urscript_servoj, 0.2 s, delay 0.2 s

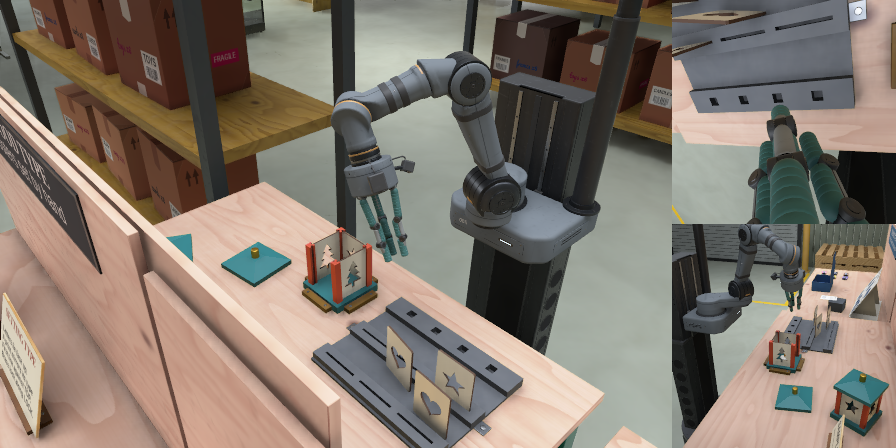R joints -28 56 12 99 -8 98 -94, 483 45 210, -1 42 -91, 50 -78 -37, 26. Torso joints 729. Base. Camera 1196 726 914, -53 -65 -54, -76 64 -3
servoj([-0.4816, 0.9722, 0.2139, 1.7327, -0.1435, 1.7184, -1.6426])
rq_move(203)
set_torso([0.729])
set_base([0.000, 0.000, 0.0000])

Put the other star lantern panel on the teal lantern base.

servoj([-0.7202, 0.9540, 0.2977, 1.6607, -0.0290, 1.5787, -1.3665])
set_base([0.000, 0.000, 0.0003])
